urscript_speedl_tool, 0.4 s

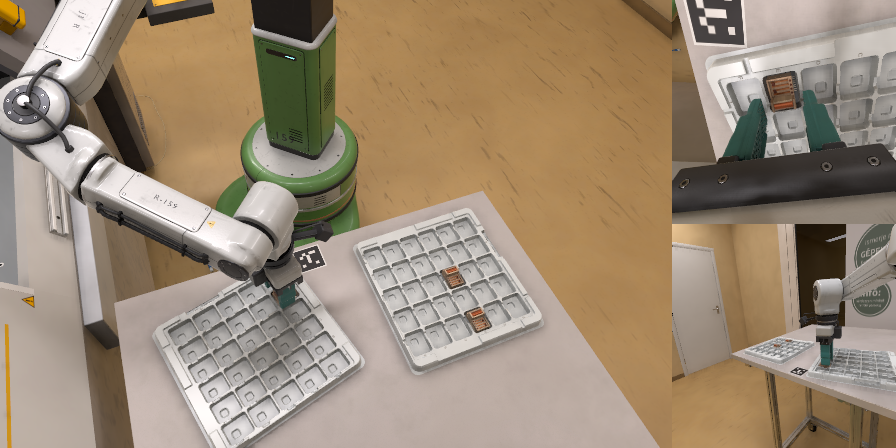R -93 815 436, 0 100 0, 57 0 -82, 40. Camera 856, 1 82 58, 100 -1 0

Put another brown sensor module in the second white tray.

speedl(in_tool([0.112, 0.054, -0.089, 0.00, -0.02, 0.68]), a=5)
rq_move(147)
